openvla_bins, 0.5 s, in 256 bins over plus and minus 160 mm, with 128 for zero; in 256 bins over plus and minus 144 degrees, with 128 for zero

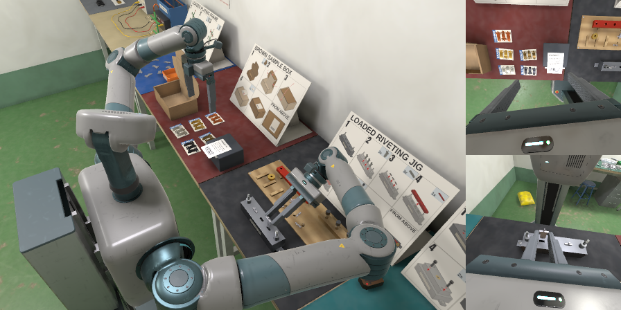R 126 200 1103, -70 70 13, -47 -59 66, 24. L -115 -199 1278, 4 74 67, 62 51 -60, 128. Base. Camera 1804, -4 -74 -68

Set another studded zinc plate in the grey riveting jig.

131 141 141 129 129 127 43 128 128 128 128 128 128 255 128 128 128
